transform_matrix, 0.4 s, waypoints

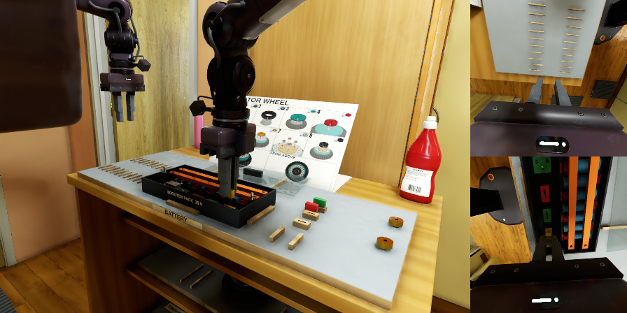R 396 -92 74, 0 1 -100, 100 1 0, 10. L 471 343 157, -1 0 -100, -100 -1 1, 23. Base. Camera -24 -410 280, 78 57 -26, 59 -80 3
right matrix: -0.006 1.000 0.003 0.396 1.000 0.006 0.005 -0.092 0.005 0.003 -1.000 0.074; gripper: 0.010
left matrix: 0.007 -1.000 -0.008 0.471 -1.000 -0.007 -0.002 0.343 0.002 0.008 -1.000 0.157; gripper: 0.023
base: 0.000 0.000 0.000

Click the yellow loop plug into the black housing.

right matrix: -0.006 1.000 0.004 0.396 1.000 0.006 0.005 -0.092 0.005 0.004 -1.000 0.069; gripper: 0.000
left matrix: 0.007 -1.000 0.001 0.471 -1.000 -0.007 -0.002 0.343 0.002 -0.001 -1.000 0.156
